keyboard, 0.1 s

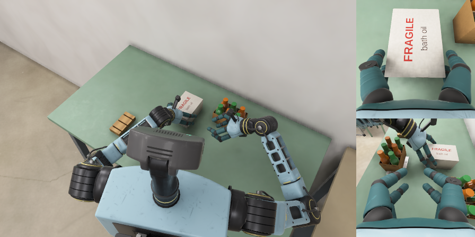R 130 975 654, -74 57 36, 44 0 90, 31, tips 19 -24 131, 19 24 131, -19 23 131, -19 -24 131. L -5 1089 810, 38 71 59, 84 0 -55, 112, tips 19 67 130, 19 -68 130, -19 -67 130, -19 68 130. Base. Camera 1141, -1 81 58, 100 2 0

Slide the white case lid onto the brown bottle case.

L> x9 thumb 0 -2 0 index 0 2 0 middle 0 2 0 ring 0 -2 0
